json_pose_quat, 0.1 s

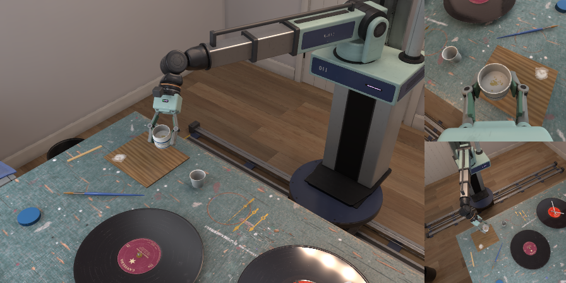R 867 -163 72, 62 36 -70, 50 -87 0, 52. Camera 1501 663 879, -56 -55 -62, -68 73 -3
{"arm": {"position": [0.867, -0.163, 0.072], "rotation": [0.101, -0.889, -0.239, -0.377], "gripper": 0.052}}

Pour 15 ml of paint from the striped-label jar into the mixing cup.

{"arm": {"position": [0.851, -0.094, 0.074], "rotation": [0.092, -0.904, -0.242, -0.341], "gripper": 0.046}}
